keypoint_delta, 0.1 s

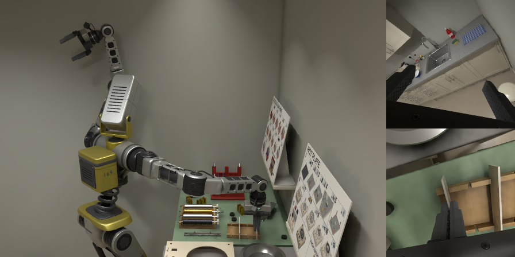R 262 908 1513, 0 100 1, -100 0 10, 2. L -602 182 1933, -89 42 -20, 21 75 63, 110. Base. Camera 1806, 0 29 96, 100 1 0

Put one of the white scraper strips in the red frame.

R500485501495500501504500500 L500500500 B500500500
